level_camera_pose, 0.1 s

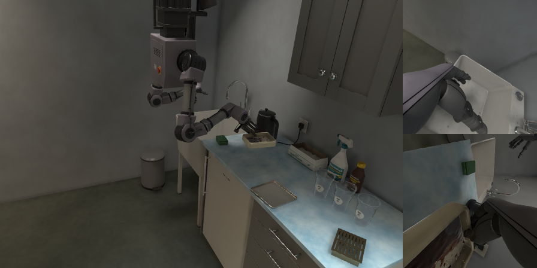R 356 721 1550, 78 62 4, -26 27 93, 0, tips 16 42 124, 21 56 126, 5 53 124, -11 49 122, -29 50 109. L 34 706 2175, 70 57 43, 72 -54 -44, 96, tips 15 12 123, 26 -105 124, 5 -106 125, -16 -106 122, -40 -102 103. Base. Camera 914, 2 43 90, 100 -5 0
R589680638578562504474527593000t500500500i500500500m500500500r500500500l500500500 L509676794570557543572446456096t500500500i500500500m500500500r500500500l500500500 B500500500

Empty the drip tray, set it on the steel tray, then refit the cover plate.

R589680638578562503474528593000t504532483i498476489m500492496
